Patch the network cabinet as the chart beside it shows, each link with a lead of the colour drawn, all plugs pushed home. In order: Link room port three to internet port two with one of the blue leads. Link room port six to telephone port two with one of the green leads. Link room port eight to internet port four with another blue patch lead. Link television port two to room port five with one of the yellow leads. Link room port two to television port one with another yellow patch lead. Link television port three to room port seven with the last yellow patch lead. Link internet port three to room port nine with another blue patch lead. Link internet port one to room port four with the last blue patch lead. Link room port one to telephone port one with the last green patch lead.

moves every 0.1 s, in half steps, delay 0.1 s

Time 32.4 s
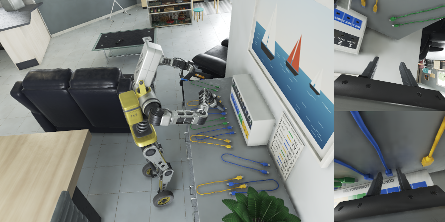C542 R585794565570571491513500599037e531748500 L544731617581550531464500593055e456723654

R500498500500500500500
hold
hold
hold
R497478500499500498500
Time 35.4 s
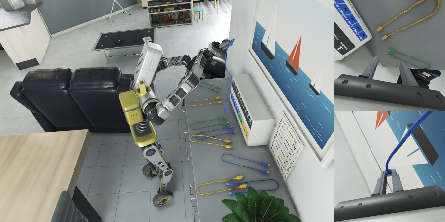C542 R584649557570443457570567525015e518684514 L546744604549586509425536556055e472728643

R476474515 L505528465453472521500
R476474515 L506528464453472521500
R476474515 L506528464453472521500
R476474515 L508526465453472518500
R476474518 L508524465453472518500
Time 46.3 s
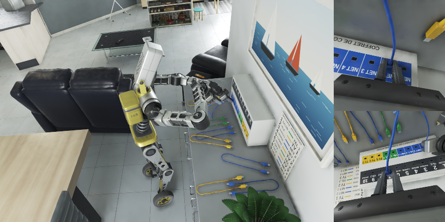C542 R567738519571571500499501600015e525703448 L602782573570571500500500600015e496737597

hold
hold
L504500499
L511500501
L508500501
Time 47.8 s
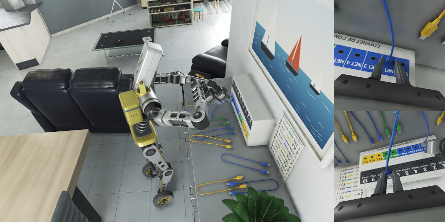C542 R566738520571570500499501600015e524703448 L597775573571571500500500600030e494734608

L448426499e486460556
L446422501
R501500504 L445422506
R502504527 L447422523500500500500
R505508556e522484555 L449428542500500497500
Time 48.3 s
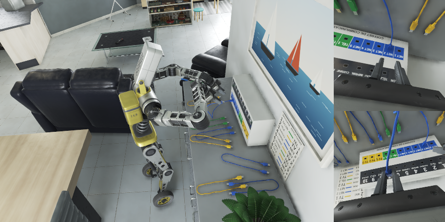C542 R567738520571570500499501600015e525703450 L583755574571570500500500600030e489725622

R508512585 L457440564499500496500
R510514600 L464450579499500496500
R511518608502500499500 L470458587500500497500
R511516608 L474462591501500494500e446486560
R519520598e510500600 L474466594501498494500
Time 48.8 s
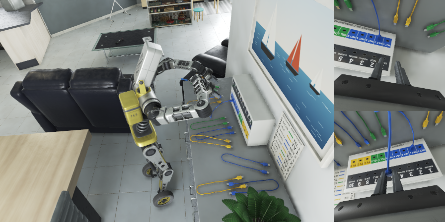C542 R569742544571570499500501600015e533701475 L573741593574568500500500600030e477721639

R529524585500500500500 L474466591501498494500
R543530558 L480470576
R553538536 L484480560500500497500
R561538517 L493488532
R559536506 L498496510
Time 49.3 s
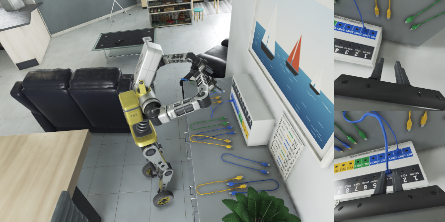C542 R579749562571571499500501600015e535706491 L568734613577564501499500600030e466720648

R551530499
R540524501
R521512501
hold
R502500499 L500500500
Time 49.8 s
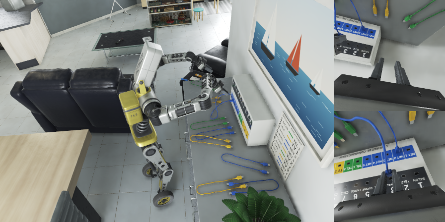C542 R589755562571570499500501600015e535710492 L568733613577564501499500600030e466720648

R500500500
R503500500
R515496496
R529496491501500502500
R532496492
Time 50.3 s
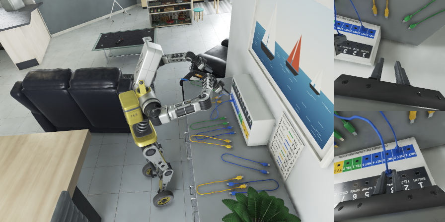C542 R592755561571570499500501600015e535710492 L567733613577564501499500600030e466720648

R529498497e499496508
R521500501
R516498500500500500500
R513500500
R513500500
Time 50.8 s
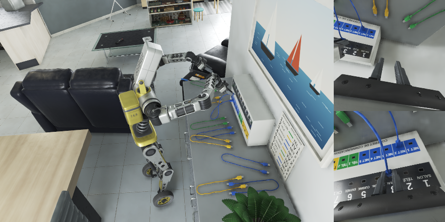C542 R598755561571571500500500600015e535710493 L568733613577564501499500600030e466720648

R513500500
R513500500
R520500499
R527500498
R530500499
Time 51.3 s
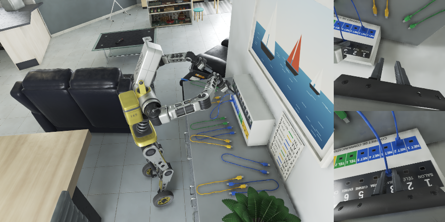C542 R601755561570572500500500600015e535711495 L567733613577564501499500600030e466720648

R533502499
R530502499
hold
R532502497
R530502499
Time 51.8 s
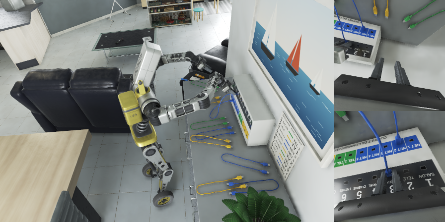C542 R602755561569572500500501600015e535712496 L567733613577564501499500600030e466720648

R520502499
R509502498
R503502497
R499500498
hold
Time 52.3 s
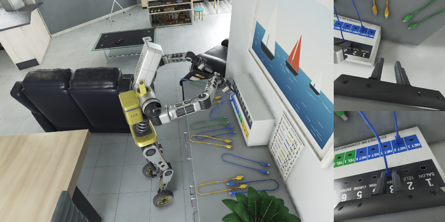C542 R602755561570571500500500600015e535711494 L568733613577564501499500600030e466720648

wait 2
R499500498
R502500499
R510500500
hold
R506500501
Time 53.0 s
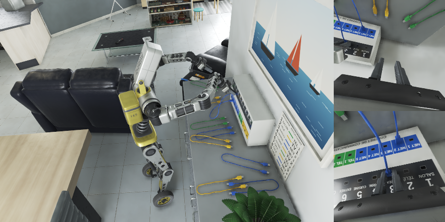C542 R602755561570571500500501600015e535712495 L567733613577564501499500600030e466720648

R503500500500500497515
hold
hold
hold
R493492501 L477498503501490494500
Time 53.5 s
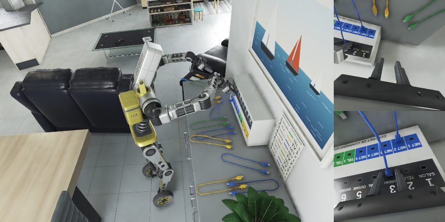C542 R602755561571570500500500600030e535712495 L568733613577564501499500600030e466720648

R483480501 L434496511503470485500
R469462500 L400496518503456479500
R456450500e494464487 L390494518504452476500
R446444498e492458484 L415496513503462482500
R432442496e491460479 L458498506502482490500
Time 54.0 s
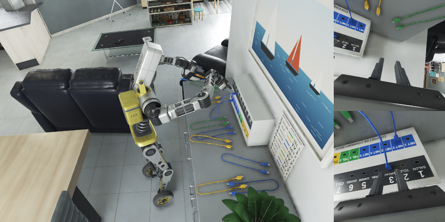C542 R593745561571570500500500600030e534705492 L546732617581550529466500594030e456721654

R426446489500494497500e492464465 L490500503
R427448475502486490500e493470438
R439460452503474482500e492480405
R457476432505464475500
R471490428505460472500
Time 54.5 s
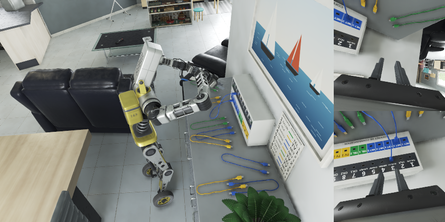C542 R576733552578561515482499598030e532699471 L544732617581549531465500594030e455721655

R480496438505464475500
R487498459502476483500
R493500482
hold
R501500502500500500500
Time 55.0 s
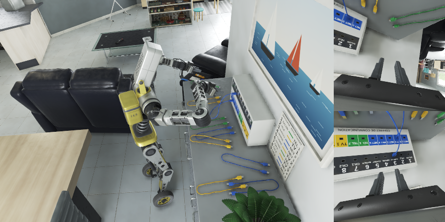C542 R573732543581550531464501593030e528703454 L544732617581549531465500593030e455721655

hold
hold
B500500497
B500500487
B500500472
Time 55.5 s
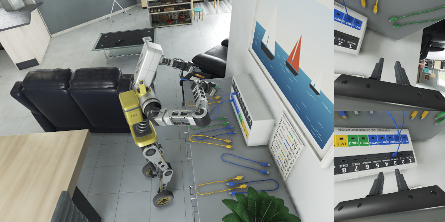C542 R573732541581550529466501594030e527703452 L546732616582549530466500594030e457721654

R500502497 L500500497 B500500458
L502500496 B500500446
R500500497 B500500436
B500500430
L500500497 B500500426
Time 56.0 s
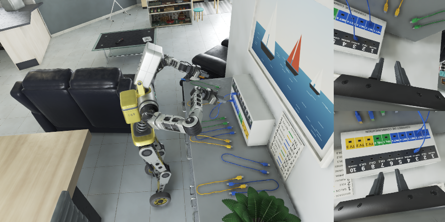C542 R572732511586550512486501599030e508704434 L561732590586549512486500599030e482721646

R499500498 B500500426
B500500429
R500500500 B500500436
B500500445
L500500503 B500500456
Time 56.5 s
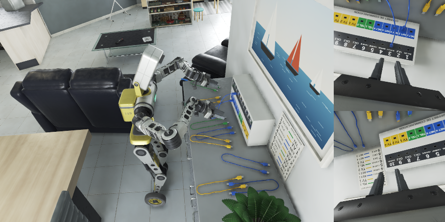C542 R563732476586550491510500599030e482704418 L571732556586549491511500599030e509721630

R501500502 B500500469
L500500503 B500500484
R501500504 L498500504
R501500504
hold
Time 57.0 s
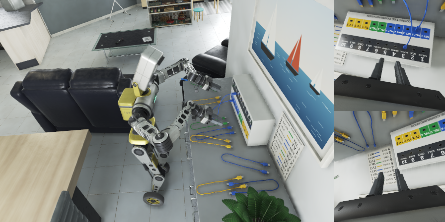C542 R559732470585550486516501599030e475704415 L572732548586549486516500599030e514721626

hold
L500504497500500500507
L504520486501494504500
L510538471500488510500
L514556454499484514500
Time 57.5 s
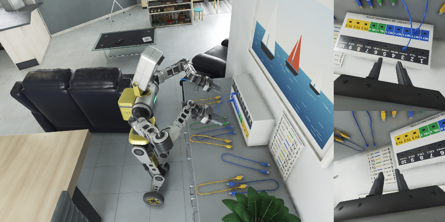C542 R559732470585550486516501599030e475704415 L573736545584552489512500599037e517722621

L515570446500482516500
L514578444501480517500
L514576444501480517500e527520420
L512576451500482516500e520522427
L509574461500484513500e513526437
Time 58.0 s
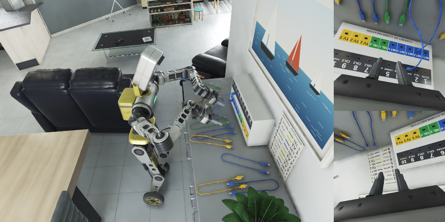C542 R559732469585550485516501599030e476703415 L577756531576565504495501600037e525728600

L507574471500488510500e506534454
L507572476499492508500e502532465
L503570482499494506500e500530474
L503568487500496503500
L502558490500498503500
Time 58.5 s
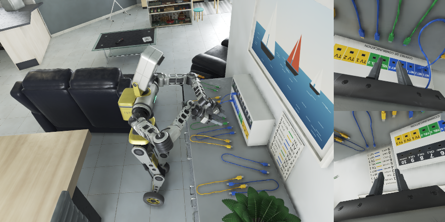C542 R559732469585550486516501599030e475704415 L578775525571570510487500599037e526737591

L502546493500498503500
L501524494
L499508498
hold
hold
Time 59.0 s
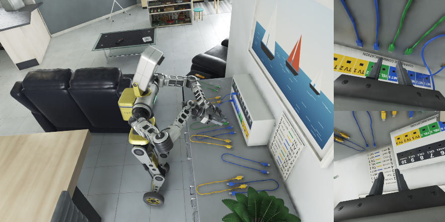C542 R559732469585550486516501599030e475704415 L578781524570570511486500599037e525740589

L510524502
L515546503497502500500
L514548504
L507536502
L503530500e497508497
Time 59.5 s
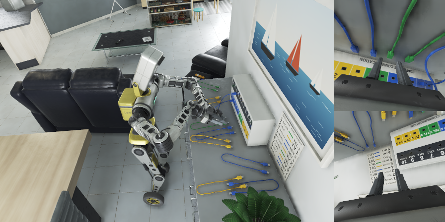C542 R559732469585550486516501599030e475704415 L581790525570571509486501599037e524745589

L500524500
L500512500
hold
hold
L500500500500500500463
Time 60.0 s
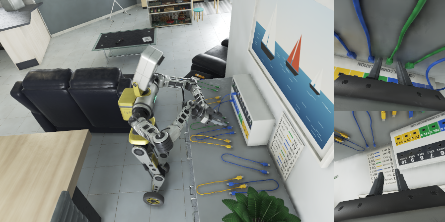C542 R559732469585550486516501599030e475704415 L581793525570570509486501599037e524745589

hold
hold
hold
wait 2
R500500500500500500525 L497478500502502499500
L492454499504502499500
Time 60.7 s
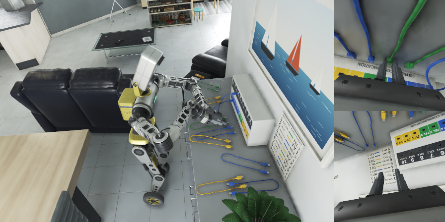C542 R559732469585550486516501599030e475704415 L581793525570570509487501599015e524745589

L489428499506502498500
L489414499509504498500e510456502
L491400502516506494500e512442498
L495394507524508491500e511434491
L501386507532512489500
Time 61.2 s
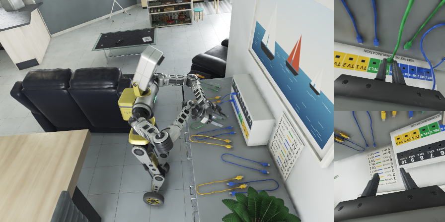C542 R559732469585550486516501599055e475704415 L578771525573567513491491599015e526732589

L505382509541514487500
L507380512547514487500
L507378512548514486500
L507376512547512487500e492418484
L507378512548508489500e486416480
